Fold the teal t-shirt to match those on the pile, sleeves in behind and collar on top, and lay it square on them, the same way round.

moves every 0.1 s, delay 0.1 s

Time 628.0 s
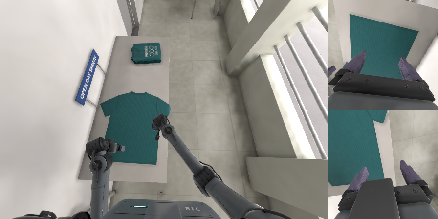C569 R495715294500600500600500497094e549648222 L424692257500600500400500503094e440642169 E502569

hold
B500499502
B502497507
B504494513
B505491520
B507488527
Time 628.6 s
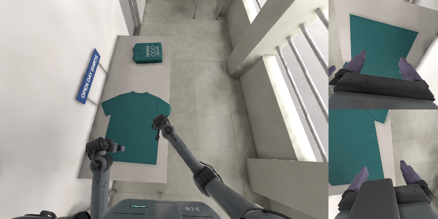C569 R495715294500600500600500497094e549648223 L424692258500600500400500503094e441642169 E502569

B509485534
B510482540
B512480545
B514477551
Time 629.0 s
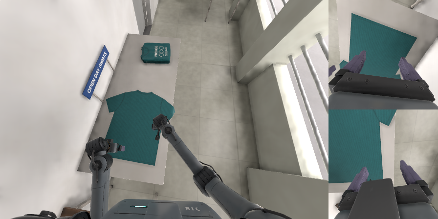C569 R495715294500600500600500497094e550648223 L424692257500600500400500503094e442642169 E502569

B515475556
B516474561
B518472565
B519470569
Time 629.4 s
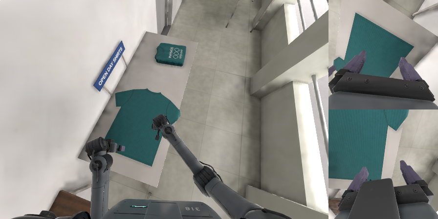C569 R495715294500600500600500497094e550648224 L424692257500600500400500503094e443642169 E502569

B520468572
B520467575
B521466578
B522466580
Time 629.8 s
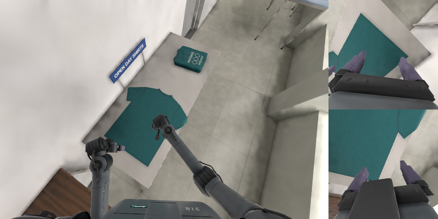C569 R495715294500600500600500497094e549648222 L424692257500600500400500503094e440642169 E502569

B523465581
B523465581
B523465581
B523464581
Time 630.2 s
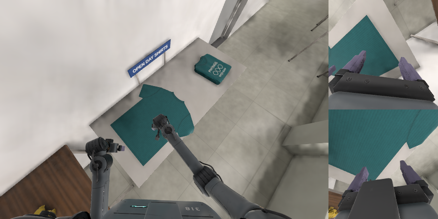C569 R495715294500600500600500497094e550648225 L424692257500600500400500503094e444642168 E502569

B522465580
B522466579
B521467577
B520468575
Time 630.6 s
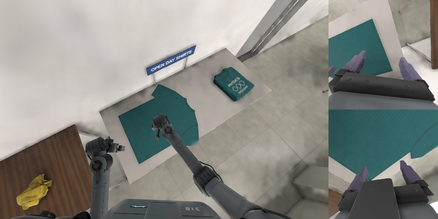C569 R495715294500600500600500497094e550648224 L424692257500600500400500503094e443642168 E502569

B520469571
B519470567
B517472563
B516475559
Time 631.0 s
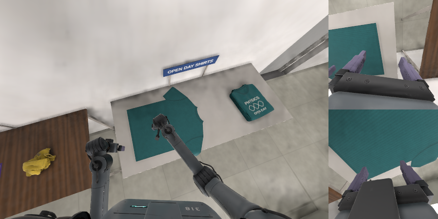C569 R495715294500600500600500497094e550648224 L424692258500600500400500503094e443642169 E502569

B514477554
B513478549
B511481543
B510484537
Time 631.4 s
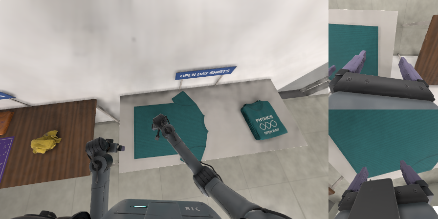C569 R495715294500600500600500497094e549648223 L424692257500600500400500503094e442642169 E502569

B508486531
B506489524
B504492517
B503495511
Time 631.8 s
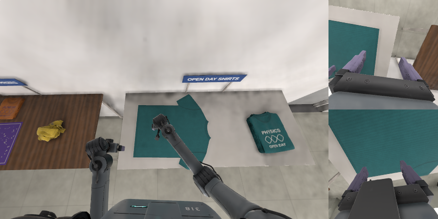C569 R495715294500600500600500497094e549648222 L424692257500600500400500503094e441642169 E502569

B501498505
hold
hold
hold
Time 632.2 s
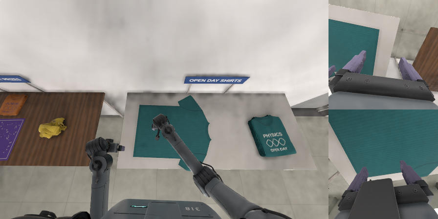C569 R495715294500600500600500497094e549648222 L424692257500600500400500503094e440642169 E502569

hold
R507499492500500500460 L502502499500500500460
R516498483500500500460 L505503497500500500460
R522498477500500500460 L507505495500500500460
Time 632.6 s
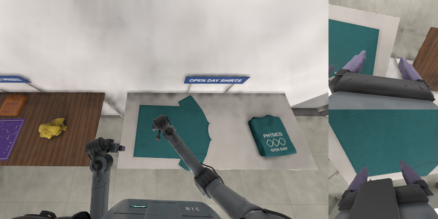C569 R498714290500600500600500497094e552650218 L425693257500600500400500503094e440642168 E502569

R523497476 L507505496
R526496473 L508506496
R529496470 L509507494500499500469
R531496467500499500500 L510507494
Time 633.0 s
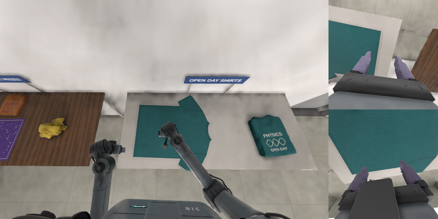C569 R510713278500600500600500497094e562651204 L428695255500600500400500502053e439640165 E502569

R533496465 L511507495
R535496464499499499470 L511507494
R535495463 L511508493
R535495463500500500500 L511508494500499500500
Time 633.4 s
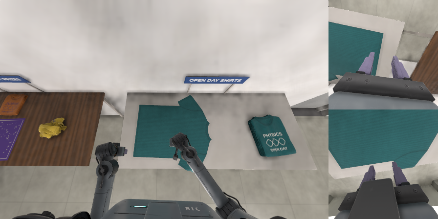C569 R523711264500600500600500499050e571650190 L432698253500600500400500502050e438639163 E502569

R535495463 L511508494
R534495463 L510507494
R533496465 L510507494
R532496467500499500500 L510507494
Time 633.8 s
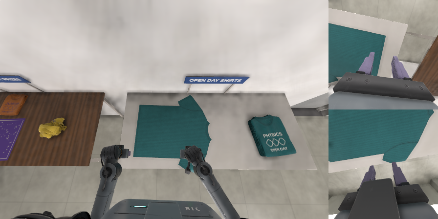C569 R541708246500600500600500498050e581639165 L438702249500600500400500501050e434637160 E502569

R530496469 L509507495
R527496472 L508506495500499500500
R524497475 L508505496
R520498478 L506504497
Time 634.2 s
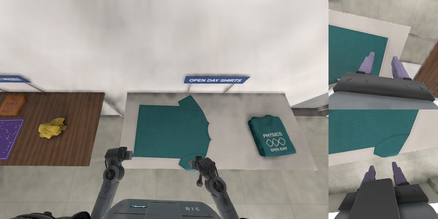C569 R553706233499600500600501500050e577628148 L442705247499600500400499500050e431636159 E502569

R517498482 L505503497
R511498490 L503502498
hold
hold
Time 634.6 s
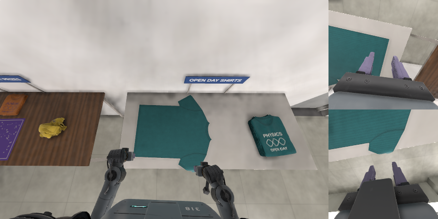C569 R558706228499600500600501499050e571624142 L443706246499600500400499500050e430635159 E502569

hold
R500501499 L500500500
R500503500 L500503500
R500508500e506509502 L500508500e504508500
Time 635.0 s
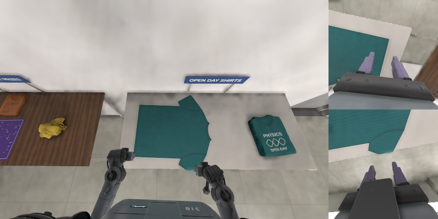C569 R558706228500600500600500499050e571624142 L443706246500600500400500500050e430635159 E502569

R500513500e506515501 L500513500e502515500
R500517500e501518500 L501517500e500519500
R498522500e499519500 L500521500500500500500e502520500
R500525500e501521501 L500525500e505521501
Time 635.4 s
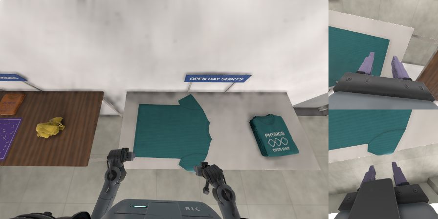C569 R558707228500600500600500499050e573624143 L443707246500600500400500500050e431635159 E502569

R501522500e500520500 L501523500e503520500
R500519500e499519500 L500519500e499520500
R499519499e500519500 L498518500e499520500
R500520500e501520500 L500520500e501520500
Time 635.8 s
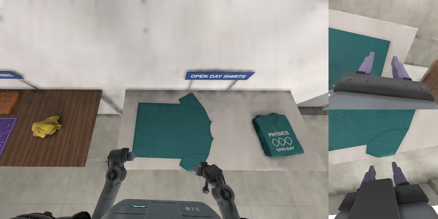C569 R558708228499600500600501499050e573623143 L443708246500600500400500500050e432634159 E502569

R500520500e500520500 L501521500e501520500
R499519500e499520500 L500519500e499520500
R500519500e500520500 L499519500e499520500
R501520500e500520500 L500520500e500520500
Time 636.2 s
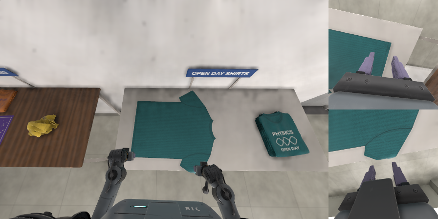C569 R558707228499600500600501499050e573624143 L443708246500600500400500500050e432635159 E502569

R501519500e499519500 L500519500e500520500
R500519500e499519500 L500518500e500520500
R499519500e500519500 L500519500e500520500
R500520500e500520500 L500520500e500520500
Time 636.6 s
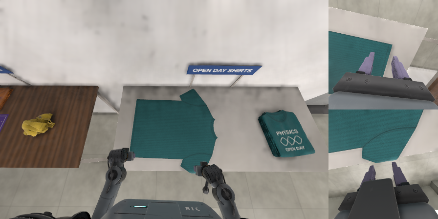C569 R558707228500600500600500499050e573624143 L443708246500600500400500500050e432635159 E502569

R500520500e500520500 L500520500e500520500
R500519500e500520500 L500519500e500520500
R500519500e500519500 L500519500e500520500
R500519500e500519500 L500519500e499520500
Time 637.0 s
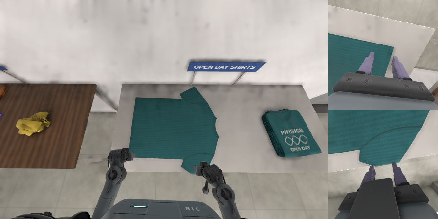C569 R558707228500600500600500499050e573623143 L443707246500600500400500500050e432634159 E502569

R500516500e499519499 L500516500e497519500
R500511500e498516498 L500511500e496517500
R500506500e498508498 L500505500e498509500
Re500502499
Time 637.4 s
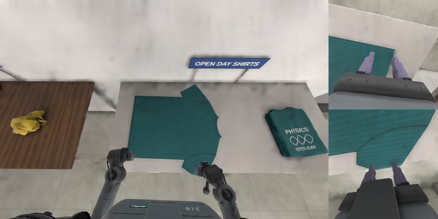C569 R558705228500600500600500499050e573624143 L443705246500600500400500500050e430635159 E502569

hold
hold
R500500500
L500501500
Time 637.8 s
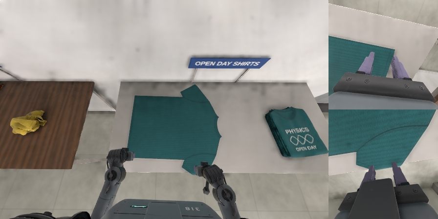C569 R558706228500600500600500499050e573624143 L443706246500600500400500500050e430635159 E502569

R500503499 L500504500
R500507498e508500501 L501507500
R499511497e510500502 L501511500
R499514496e510501503 L501514500
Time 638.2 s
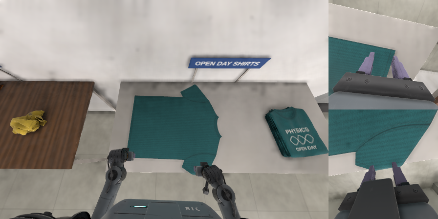C569 R558708227500600500600500499050e575624143 L443709246500600500400500500050e432636159 E502569

R499515495500499499500e510501503 L500515500
R499515495e509501504 L500515500
R499513496500500500500e507501504 L500513500
R500511497e506502504 L501511500
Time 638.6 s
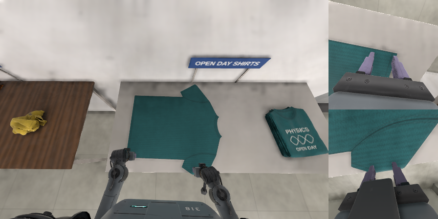C569 R557714225500600500600500500050e578624144 L443714246500600500400500500050e435636160 E502569

R499507498e503501502 L501508500
R499503499e500501501
hold
hold
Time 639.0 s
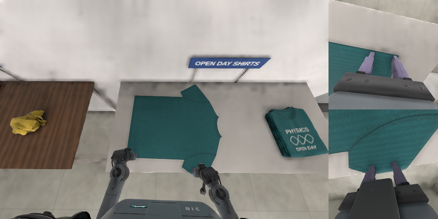C569 R557717225500600500600500500050e580625145 L444717246500600500400500500050e437637160 E502569

hold
R500501499
R500502500 L500502500
R500502500
R500502500 L500502500
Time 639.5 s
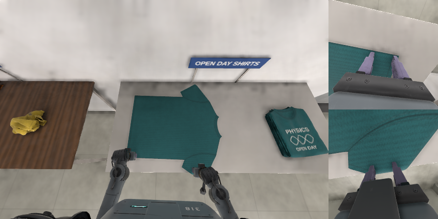C569 R557717225500600500600500500050e580625145 L444717246500600500400500500050e437637160 E502569

R500502500
R500502500 L500502500
R500503500 L500502500
R500503500 L500502500
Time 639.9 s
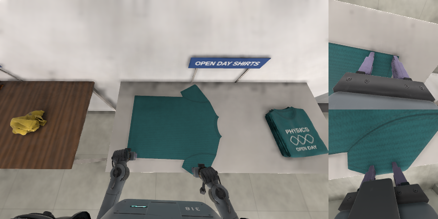C569 R557718225500600500600500500050e580625145 L444718246500600500400500500050e438637160 E502569

R500502500 L500502500
R500502500
R500503500 L500501500
R500502500499500500495 L500502500500500500490
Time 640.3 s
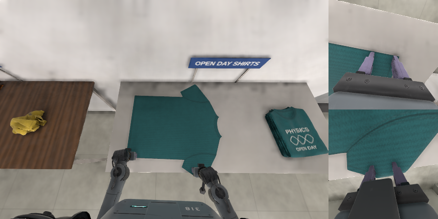C569 R557719225500600500600500500050e580625146 L444719246500600500400500500050e438637161 E502569

R500502500499500500492 L500502500500500500490
R500502500500500500490 L501502500
R501502500500500500492
R501502499500500500490 L502502500
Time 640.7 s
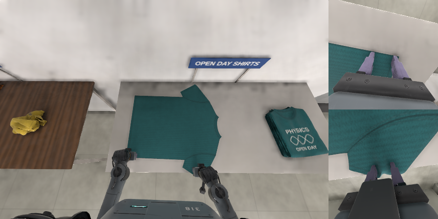C569 R557719225500600499600500500037e579626146 L444719246500600500400500500041e438637161 E502569

R500502499500500500495 L502502499500500499490
R500503499 L502502499500500499490
R501503499500500500497 L502502499499500500490
R500502499500500500490
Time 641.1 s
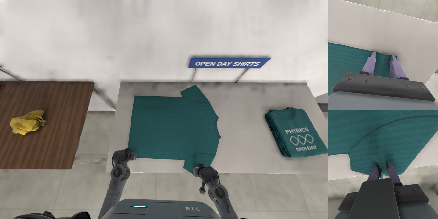C569 R557719225500600500600500500030e579626146 L444719247500600501400500500041e439637160 E502569

R500502499500500500490 L502502499
R501502499500500499490 L502502499500500500490
R501503499500500499494 L501502499500500500490
R501503499499500500490 L502502499500500500490
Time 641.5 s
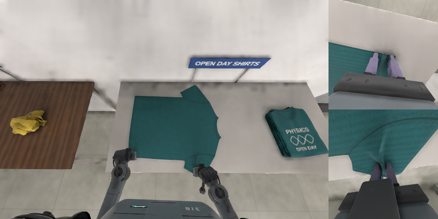C569 R557719225501600500600499500020e580625146 L445719247500600500400500500031e437637161 E502569

L502502499
R500502499500500500490 L501502499499500500490
R501502499500500500495 L501502499499499499490
R501502499500500500495 L501502499500499500494
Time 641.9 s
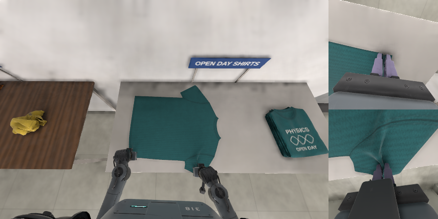C569 R557719225500600500600500500005e579625146 L445719247500600500400500500011e436637161 E502569

R501503499 L502502499500500500494
hold
hold
hold
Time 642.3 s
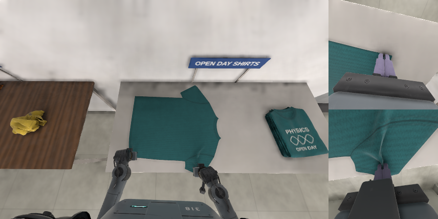C569 R557719225500600500600500500004e579625146 L446719247500600500400500500005e437637161 E502569

L501502499500500500490
R501502499
L500502499
hold
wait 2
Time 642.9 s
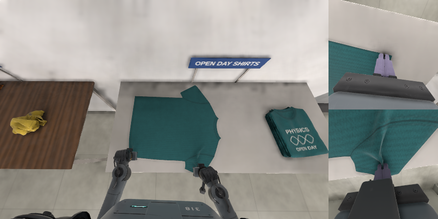C569 R557719225500600500600500500004e579625146 L446719247500600501400500500004e437637161 E502569

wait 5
Le495500501
Le488499501
Le485499501
Le486500502
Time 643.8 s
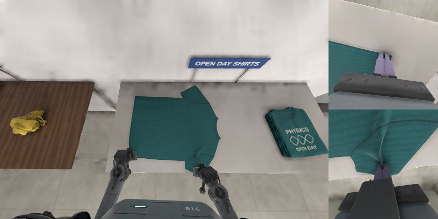C569 R557719225500600500600500500004e579625146 L446719247500600501400500500004e432637161 E502569

Le486501504
Le486501505
Le487502507
Le486502509
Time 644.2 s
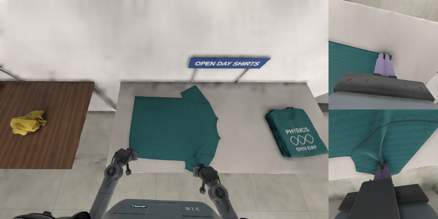C569 R557719225500600500600500500004e579625146 L446719247500600501400500500004e427637162 E502569

Le485503511
Le483503513
Le482503515
Le480503517
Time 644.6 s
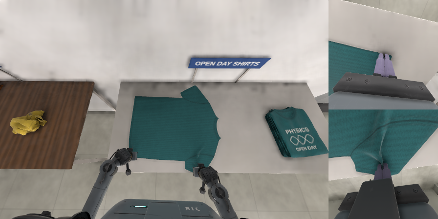C569 R557719225500600500600500500004e579625146 L446719247500600501400500500004e419638166 E502569

Le478502520
Le476501523
Le473499526
L501502499e460497537
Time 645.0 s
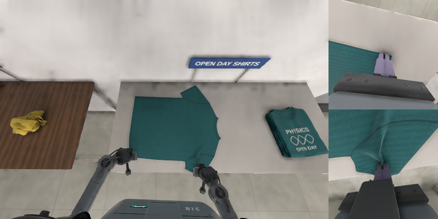C569 R557719225500600500600500500004e579625146 L447719246500600501400500500004e406638177 E502569

Le464494536
L499502499e471493533
Re513501505 Le482495522
Re525500510
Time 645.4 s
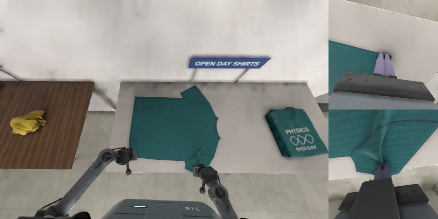C569 R557719225500600500600500500004e582625146 L446719247500600501400500500004e393636189 E502569

Re527500512
Re526501513
Re525501514
Re525500516
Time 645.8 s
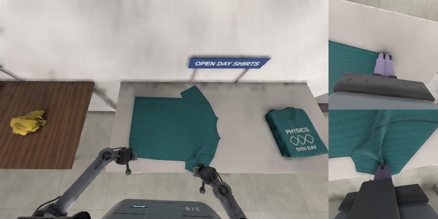C569 R557719225500600500600500500004e591625150 L446719247500600501400500500004e393635190 E502569

Re525500518
Re525500520
Re525500521
Re524499523
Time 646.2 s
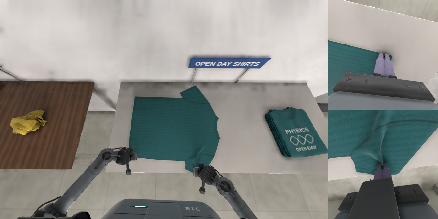C569 R557719225500600500600500500004e602625158 L446719247500600501400500500004e393635190 E502569

Re523499525
Re523498526
Re521498527
Re520497529
